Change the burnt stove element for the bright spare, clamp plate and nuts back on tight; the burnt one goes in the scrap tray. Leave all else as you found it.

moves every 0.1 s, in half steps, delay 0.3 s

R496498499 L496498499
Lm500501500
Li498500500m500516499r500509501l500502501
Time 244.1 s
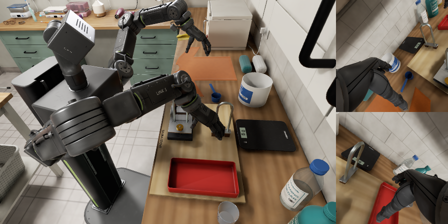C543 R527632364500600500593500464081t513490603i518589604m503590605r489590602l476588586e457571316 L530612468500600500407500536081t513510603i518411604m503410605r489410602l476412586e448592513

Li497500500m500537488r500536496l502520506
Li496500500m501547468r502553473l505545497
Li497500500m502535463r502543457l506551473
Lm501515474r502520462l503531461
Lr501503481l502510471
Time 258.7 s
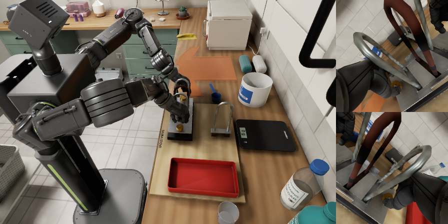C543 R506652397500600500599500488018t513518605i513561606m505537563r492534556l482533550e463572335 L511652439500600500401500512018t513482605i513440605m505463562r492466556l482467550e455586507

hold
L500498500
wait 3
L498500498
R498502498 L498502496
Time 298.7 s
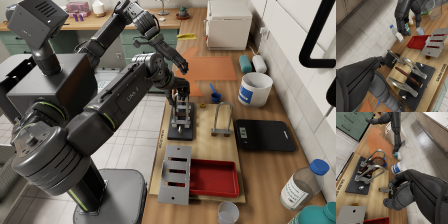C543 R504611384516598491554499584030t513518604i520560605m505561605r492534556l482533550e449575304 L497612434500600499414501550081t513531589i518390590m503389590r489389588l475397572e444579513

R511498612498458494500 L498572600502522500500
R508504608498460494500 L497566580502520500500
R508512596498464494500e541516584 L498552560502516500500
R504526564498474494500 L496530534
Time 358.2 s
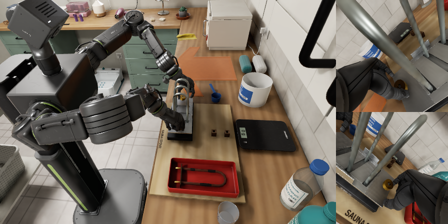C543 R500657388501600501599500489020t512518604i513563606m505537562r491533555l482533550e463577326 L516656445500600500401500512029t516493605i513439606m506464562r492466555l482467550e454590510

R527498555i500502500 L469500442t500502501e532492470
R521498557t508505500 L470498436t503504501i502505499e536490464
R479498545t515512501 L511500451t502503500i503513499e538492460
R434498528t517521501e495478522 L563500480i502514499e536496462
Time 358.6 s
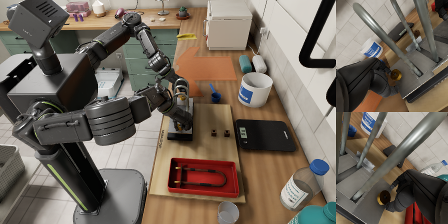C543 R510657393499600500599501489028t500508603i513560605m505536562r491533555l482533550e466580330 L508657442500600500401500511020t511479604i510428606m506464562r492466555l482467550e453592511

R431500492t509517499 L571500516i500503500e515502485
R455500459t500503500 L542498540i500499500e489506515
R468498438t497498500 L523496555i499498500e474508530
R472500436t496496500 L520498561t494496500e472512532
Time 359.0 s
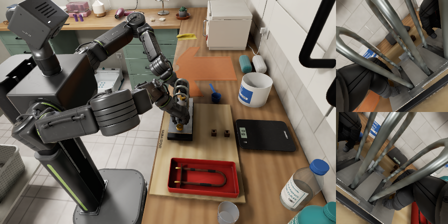C543 R504657398500600500599500489015t517521604i513560605m505537562r491533555l482533550e466578335 L514657437499600500401499512017t513482604i513442605m506464562r492466555l482467550e458591505

R513500451i499488499e492512458 L481498549t489493500e462510538
R563498482i500486499e507524484 L436500530t487484500e456508539
R571500518i500496500 L434502494t490483498
R543500542i499500500 L458502460t496495499
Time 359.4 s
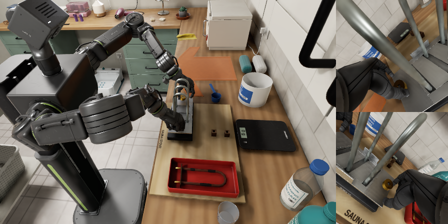C543 R500657388501600501599499489019t513519604i513563605m505537562r491533555l482533550e463577326 L516656445500600500401500511029t518493605i513440605m506464562r492466555l482467550e454592511

R525498555 L468498440t500501500
R521500557i500501500 L470498434
R481498545t514512501e510500541 L511500451i503513500
R435498526t515521501e499488518 L563500482i502514499
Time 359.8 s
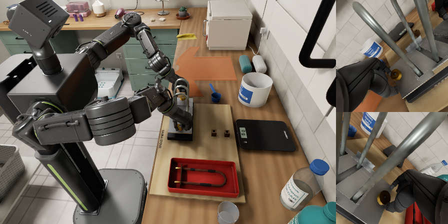C543 R510657393499600500599501489028t501508603i513560605m505536562r491533555l482533550e466580330 L508657442500600500401500511021t511479604i510428605m506464562r492466555l482467550e453592511

R431500490t507516499e489482487 L571500516i501504500
R455500459t500503500 L542498540i499499500
R466498438t497498500 L523496555i499498500
R470500436 L520498561
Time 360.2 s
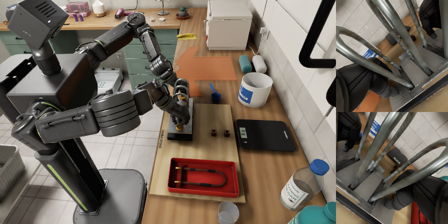C543 R504657398500600500599500489015t516521604i513560605m505536562r491533555l482533550e466579334 L514657437499600500401499512017t512482604i513442605m506464562r492466555l482467550e458591506

R513500453t498497500i499488499 L481500549t486492499i500499500e462508538
R563500482i500486499 L436500530t485483499e460504534
R571500518i499496500 L434502494t491483498e483494513
R543500542i499500500 L458500460t499496500
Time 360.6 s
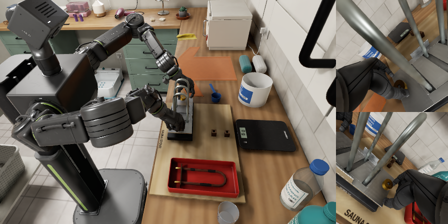C543 R500657388501600501599499489018t513519604i513563605m505537562r491533555l482533550e463578325 L516657445500600500401500511029t517493605i512440605m506464562r492466555l482467550e454593511

R525498555i500502500 L468498440t502501501
R521498557t507506500 L470498434t503503501i502505500
R481498545t514512501e509496544 L511500451t502502500i503513499
R435498526t516521501 L563500482i502514499
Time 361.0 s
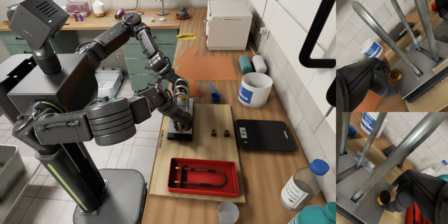C543 R510657393499600500599501489028t501508603i512560605m505536562r491533555l482533550e466580330 L508657442500600500401500511021t511480604i510428606m506464562r492466555l482467550e453592511

R431500492t509518499 L571500516t500501500i500503500
R455498459t500503499 L542498540i499499500
R466498440t496497500 L523498555e476508527
R470500436 L520498561e472504530
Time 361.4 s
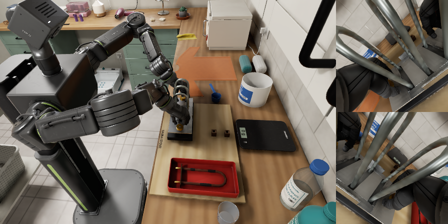C543 R504657398500600500599500489015t517521604i513561605m505537562r491533555l482533550e466579334 L514657437499600500401499512017t513482604i513442605m506464562r492466555l482467550e458591506

R513500453i499488500 L479500549t486492499e462506538
R563500482i500486499 L436500530t485483499e460508536
R571500518i500496500 L434502494t491483498e483502515
R543500542i499500500 L458500460t499496500e513494487
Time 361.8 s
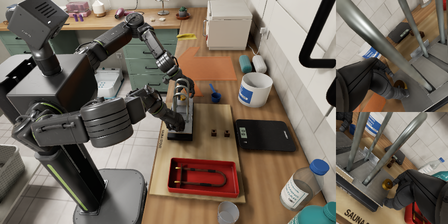C543 R500657388501600501599499489019t513519604i513563605m505537562r491533555l482533550e463578325 L516657445500600500401500511029t517493605i512440605m506464562r492466555l482467550e454592511

R525498555i500502500 L468498440t502501501e532490470
R521498559 L470498434t503504501e538490462
R481498545t514512501 L511500451i503513500e538494462
R434498530t516521501 L563500478i503514500e538496460
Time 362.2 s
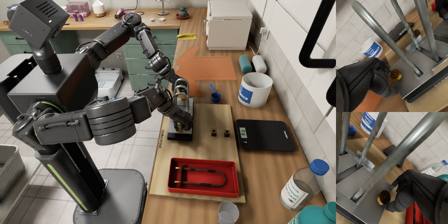C543 R510658393499600500599501489028t501508603i512560605m505536562r491533555l482533550e466580330 L508657442500600500401500511021t511480604i510428605m506464562r492466555l482467550e453592511

R431500514t509518499 L572500494i500504500e528498468
R456498503t501503499 L542498496i499499500
R482498497t497497500
Rt496495500
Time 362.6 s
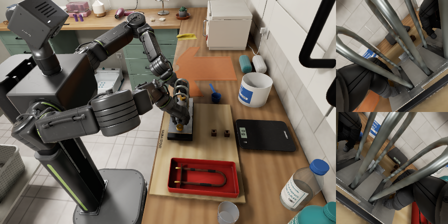C543 R504658399500600500599500489015t517521604i513561605m505537562r491533555l482533550e466579335 L514657436499600500401499512017t512482605i513442605m506464562r492466555l482467550e459591505

hold
R498500496t498499500 L498500504
R501500476 L497500522
R497500454 L498500542
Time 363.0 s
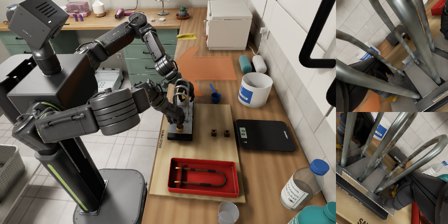C543 R502657399500600500599500488018t514518604i513561605m505537562r491533555l482533550e466579335 L515657436500600500401500512018t512482605i512440605m506464562r492466555l482467550e460591504

R483498441e483492451 L511498557
R476500433498502500500 L518500561t492500500
R513500449i497488499 L479500547t487494500
R563500478i499485499 L436500528t486484500
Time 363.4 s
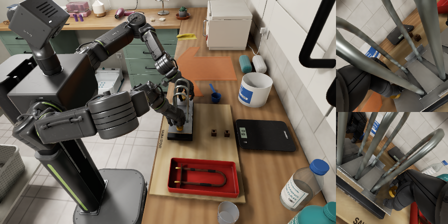C543 R502657394500600500599500489024t512518604i515571606m505537562r491533555l482533550e465578330 L516657441500600499401500512024t526488605i512440605m506464562r492466555l482467550e457592508

R571500518i500495500e513514523 L433502492t490484498e483500515
R543500544i500499500e517508545 L458500460t497495499e515490485
R525498557i500501500e519506559 L468498440t501500500e534484466
R519498557t508505501i500501500 L470498436
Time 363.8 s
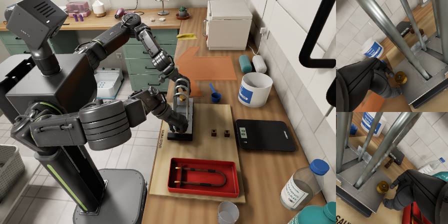C543 R508658389500600500599500488017t512518604i512559605m505536562r491533555l482533550e464579326 L509657447500600500401500511017t511481604i512440605m506464562r492466555l482467550e450594514

R479496545t516511501 L513500451t502502500i503513499
R434498528t518521501 L563500482i502514499
R431500492t510518499e489484485 L571500516i501504500
R458500460t500503500 L542500540i500499500e489504513
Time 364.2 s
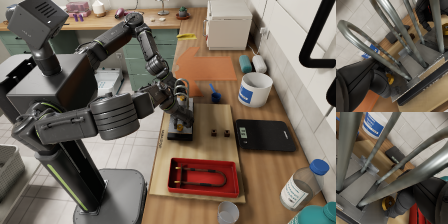C543 R510657397500600500599500488029t509507605i513560605m505536562r491533555l482533550e467580335 L506657437500600501401500512018t512481604i512437605m506464562r492466555l482467550e456591508

R468498440t496497500 L525498555e474506530
R472498435 L519498559t494496500e472504530
R513500451i499488499 L481498549t487492500
R563500480i500487499 L436500530t486482500
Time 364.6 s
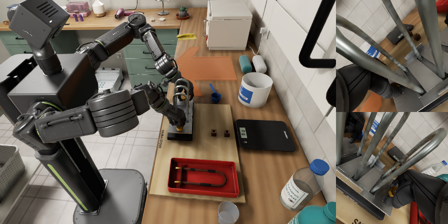C543 R502657394501600500599499489021t515521604i514571606m505537562r491533555l482533550e465578330 L516657441499600500401499512025t525489604i513440605m506464562r492466555l482467550e457592508

R571502518i500496500 L434502494t491483498
R543500542i499500500e519510545 L458502460t498496499
R525498555i500501500e519506559 L468498440t501502500
R519498559i500501500 L470498434
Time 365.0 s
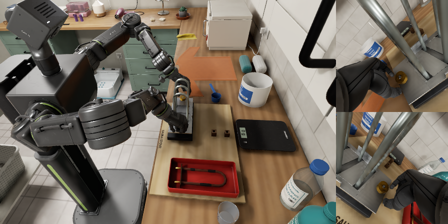C543 R508658389500600500599500488017t513518604i513559605m505536562r491533555l482533550e464579326 L509658447500600500401500511016t511480604i513440605m506464562r492466555l482467550e450594514

R479498547t515512501 L511498451i503513500e538488460
R434498528t518521501 L563500480i502514499e536494462
R431500492t510518499 L571502516i500503500e513498487
R455500459t500503500 L542500540i499499500e489502513
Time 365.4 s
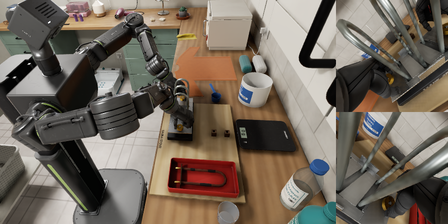C543 R510658397500600500599500488029t509508604i513560605m505536562r491533555l482533550e467580335 L506657437500600501401500512019t512481604i513437605m506464562r492466555l482467550e456592508

R468498440t496497500 L525496555
R472498435 L520498561
R513500451i499488499 L479498549t486492499
R561498480i500487499e502510492 L434500532t480486500
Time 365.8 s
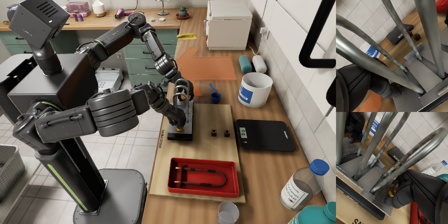C543 R502658394501600500599499489021t515521604i514571606m505537562r491533555l482533550e465578330 L516658441499600500401499512024t525488605i513440605m506464562r492466555l482467550e457592508

R571500520i500496500e513512523 L436502502t481482499
R545500545i499500500e519508545 L458502466t496495499
R527500557e521510557 L469498442t501501500
R521498557t508506501i500501500e521520553 L470498434t503503501
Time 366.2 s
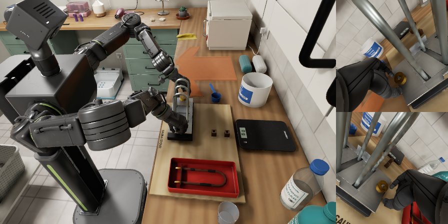C543 R508658389500600500599500488017t513518604i513559605m505536562r491533555l482533550e464579327 L509658446500600500401500511016t511480604i512439605m506464562r492466555l482467550e451593514

R479498545t516512501 L513498447i503514500
R432496530t523520502 L563500478i502516499e536494462
R432498498t520522500 L569500520i501504500
R458500464t504506500 L543500546t501500500i500499500
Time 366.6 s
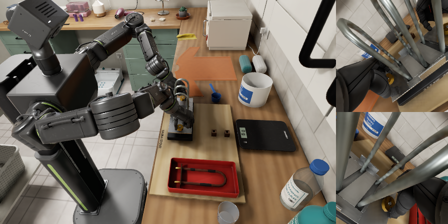C543 R510658396500600500599500489032t501504603i513560605m505536562r491533555l482533550e467581334 L506657436500600501401500512019t512481604i512437605m506464562r492466555l482467550e457592508

R468498440t497498500 L525498555
R472500433t494495501 L521498559t493497499
R513500445t496496500i496491499 L479498545t487495500
R561500476i498484499e499510490 L434498532t479490500e456506541
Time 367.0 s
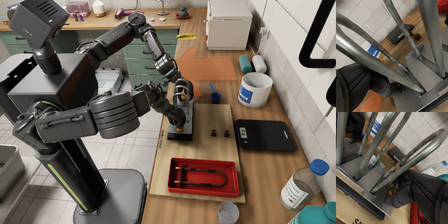C543 R502658395501600500599499489019t517522604i517569606m505537562r491533555l482533550e465579330 L516658442499600499401499512022t528487605i513440605m506464562r492466555l482467550e457592508

R569498520t499499500i499495500 L432502506t476489500
R543500552i500499500 L456504473t486492498
R527498558i500501500 L469500444t497499500i500501500
R521498557t509504501 L472498432t501502501
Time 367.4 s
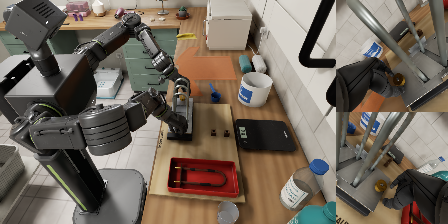C543 R508658388500600500599500488018t513518604i513559605m505536562r491533555l482533550e464580326 L509657446500600500401500511019t514482604i513438605m506464562r492466555l482467550e451593514

R476496543t520508502e511498543 L511498441t504503501i503512499
R430496532t529515503e499486522 L561500476i502516499
R428498508t532516503e492484492 L567502522i500504500
R458502472t512508499e486490465 L547504549i500499500
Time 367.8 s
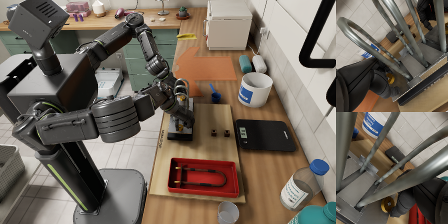C543 R511658395500600500599500489028t490509601i513560605m505536562r491533555l482533550e467581333 L507657436500600501401500511019t512482604i512437605m506464562r492466555l482467550e457592508

R472502439t498499500e483494447 L531500554
R470500432t494496501e481494447 L525498555t494495500
R497502448t494496501e488496467 L496498536
R531502474i490482498 L465498512t476486501
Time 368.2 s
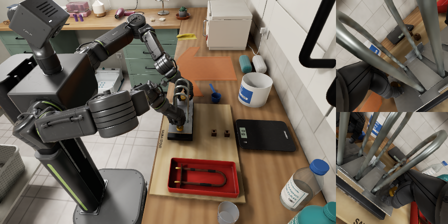C543 R502657396501600501599499490017t519522604i518565606m505537562r491533555l482533550e465579330 L516658442499600499401499512025t527489604i513440605m506464562r492466555l482467550e456593508

R539500518i498486499 L458500494t473482500
R528502540i500497500 L473504486t483484498e508494492
R512502531i500501501 L489504485t491489497e513492485
L493500484
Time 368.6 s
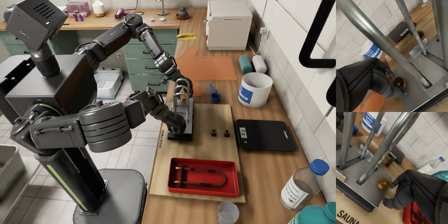C543 R504658389500600500599500488018t513518605i512559605m505536562r491533555l482533550e464579327 L513657443500600500401500511020t513484605i513440605m506464562r492466555l482467550e453593511

Ri500501500 Lt499497499
Lt502499500
Lt505500501
Lt507501501
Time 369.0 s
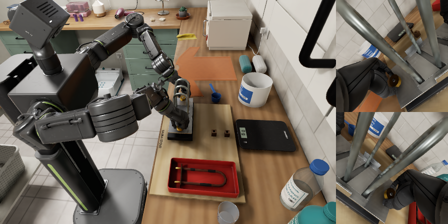C543 R506658393500600500599500488018t513518605i512561606m505536562r491533555l482533550e465580330 L511658442500600500401500512012t503476603i513440605m506464562r492466555l482467550e455592510

Lt508501501
Rt500498500i500502500 Lt508503501i500498501
Rt500493500i500508500 Lt507509501i500492501
Rt500487500i500513500 Lt505517500i500487500
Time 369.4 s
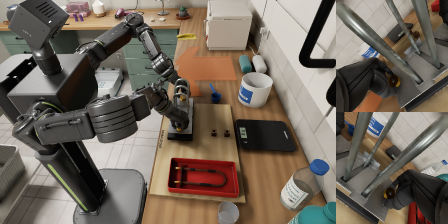C543 R506658393500600500599500488019t513518605i513561605m505536562r491533555l482533550e465580330 L511658442500600500401500512015t508479604i513439605m506464562r492466555l482467550e455592510

Rt500484500i500516500 Lt501520500i500484500
Rt500482500i500517500 Lt499519500i500483500
Rt500483498i500515498 Lt498516498i500485498
Lt499510498
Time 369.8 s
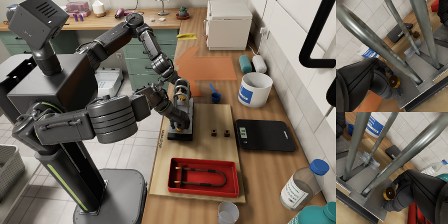C543 R506658393500600500599500488037t513506605i512574606m505537562r491533555l482533550e465580330 L511658442500600500401500512037t515494605i513426606m506464562r492466555l482467550e455592510

hold
hold
hold
hold
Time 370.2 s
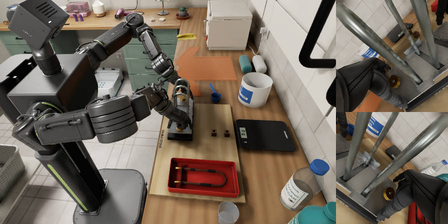C543 R506658393500600500599500488060t513490603i512588604m505537562r491533555l482533550e465580330 L511658442500600500401500512060t513510603i513412604m506464562r492466555l482467550e455592510

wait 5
R498494498 L498496498
R498478498 L498478500
R496456496 L498456502
R491434490500498500500 L494434508500502500500
R483420483500496500500 L487422517500508500500
R464414470500492500500e457452454 L472414534500518500500
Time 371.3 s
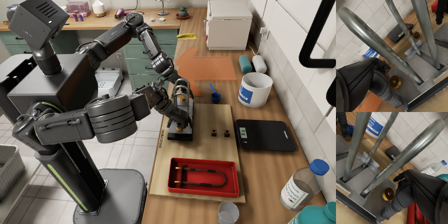C543 R506655393500600500599500488061t513489603i512588604m505537562r491533555l482533550e465578329 L512655442500600500401500512061t513511603i513411604m506464562r492466555l482467550e454591510

R448412459500486500500e444452437 L457412551500528500500
R435412450500482500500e433456424 L447410561500536500500
R429412446500482500500e425466418 L442412566500538500500
R429414444500482502500e421474418 L444414565500540500500
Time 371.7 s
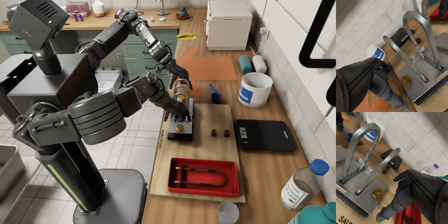C543 R501641389500600500600500493061t513489603i512588604m505537562r491533555l482533550e457570322 L508641447500600500402500521061t513511603i513411604m506464562r492466555l482467550e445589517

R433418446500482502500 L448420563500538500500
R443432455500484502500 L455432555500532500500
R456448465498488502500e443488457 L464448542500524500500
R475468477e463488478 L477468525500516502500
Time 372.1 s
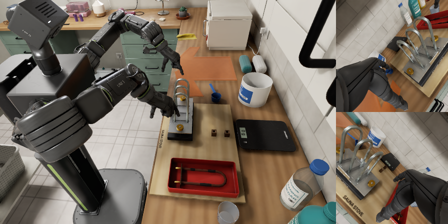C543 R489626380501600500600499504061t513489603i512588604m505537562r491533555l482533550e444565307 L498626459501600500409501542061t513511603i513411604m506464562r492466555l482467550e429594526

R487484489
R496496496500500500500
hold
hold
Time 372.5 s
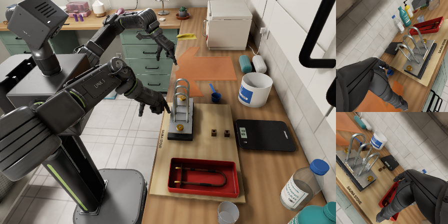C543 R483619375500600500600500509061t513489603i512588604m505537562r491533555l482533550e436563301 L494619465501600499415501553061t513511603i513411604m506464562r492466555l482467550e423597528

hold
hold
hold
hold
hold
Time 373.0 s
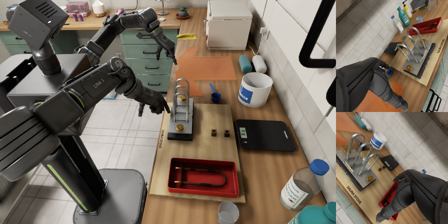C543 R484619375500600500600500509061t513489603i512588604m505537562r491533555l482533550e436563301 L494619465500600499415500553061t513511603i513411604m506464562r492466555l482467550e423596528

L498498498
hold
hold
hold
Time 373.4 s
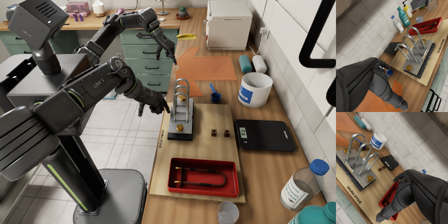C543 R484619375500600500600500509061t513489603i512588604m505537562r491533555l482533550e436563301 L494619465500600499415500553061t513511603i513411604m506464562r492466555l482467550e423596528

hold
hold
hold
hold
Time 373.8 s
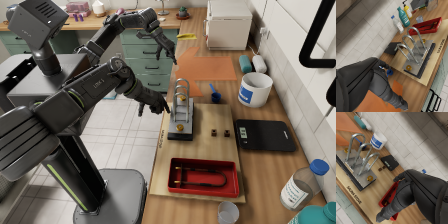C543 R484619375500600500600500509061t513489603i512588604m505537562r491533555l482533550e436563301 L494619465500600499415500553061t513511603i513411604m506464562r492466555l482467550e423596528

done
